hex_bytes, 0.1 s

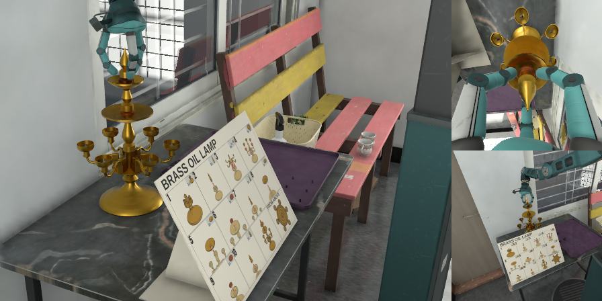R -224 368 1311, -1 100 1, -48 -1 88, 37, tips 0 -27 153, 23 13 152, -23 14 153. Base. Camera 718, 1 40 92, 100 -3 0

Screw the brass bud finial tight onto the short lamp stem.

800800800800800800CBF8008267FF7E77F27FF8197EE800800800800
